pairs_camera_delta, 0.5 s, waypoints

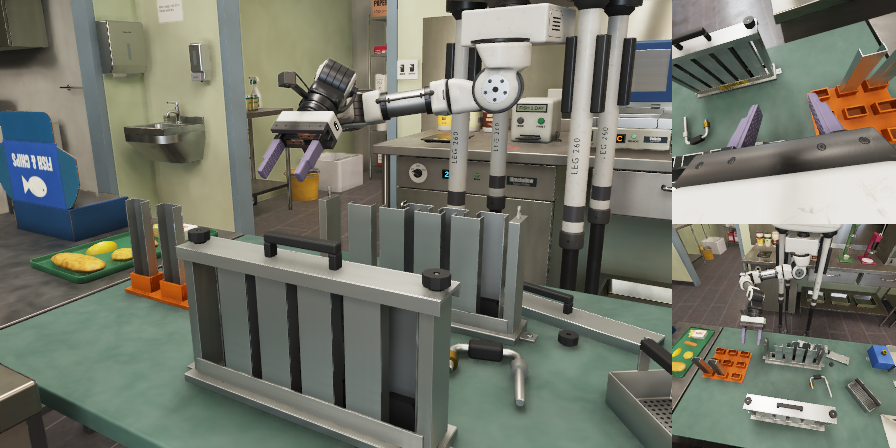R -88 -88 910, -39 79 -47, -85 -10 52, 65. Base. Camera 387, -3 -96 -27

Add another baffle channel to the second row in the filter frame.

position x=-184 y=+31 z=+32 rotation rx=-0.5 ry=-0.1 rz=-0.3 | base forward=+0 left=+0 turn_left=+0.0
